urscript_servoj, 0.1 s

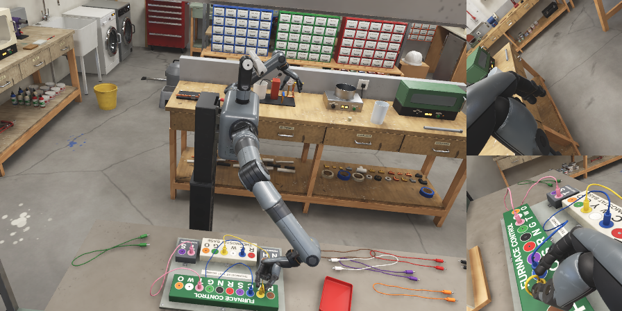R joints 31 98 -78 76 -91 91 43, 200 -659 90, -33 -66 -67, -80 58 -18, 3, tips 17 33 123, 25 60 125, 6 44 75, -13 40 67. L joints -30 64 65 106 86 -92 -12, 332 635 359, 0 0 -100, -100 0 0, 96, tips 17 13 122, 29 -106 123, 6 -107 125, -18 -107 121. Torso joints 757. Base. Camera 75 -1539 1185, -2 85 -53, 99 8 8
servoj([0.5357, 1.7133, -1.3570, 1.3234, -1.5893, 1.5847, 0.7473]) # right
rq_move(248) # right
set_thumb([0.017, 0.033, 0.123]) # right
set_index([0.025, 0.060, 0.125]) # right
set_middle([0.006, 0.044, 0.075]) # right
set_ring([-0.013, 0.040, 0.067]) # right
servoj([-0.5246, 1.1242, 1.1399, 1.8560, 1.5055, -1.5981, -0.2170]) # left
rq_move(0) # left
set_thumb([0.017, 0.013, 0.122]) # left
set_index([0.029, -0.106, 0.123]) # left
set_middle([0.006, -0.107, 0.125]) # left
set_ring([-0.018, -0.107, 0.121]) # left
set_torso([0.757])
set_base([0.000, 0.000, 0.0000])

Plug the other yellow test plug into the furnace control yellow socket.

servoj([0.5348, 1.7101, -1.3573, 1.3211, -1.5899, 1.5831, 0.7482]) # right
rq_move(255) # right
set_thumb([0.017, 0.036, 0.123]) # right
set_index([0.025, 0.055, 0.125]) # right
set_middle([0.006, 0.043, 0.074]) # right
set_base([0.000, 0.000, 0.0002])
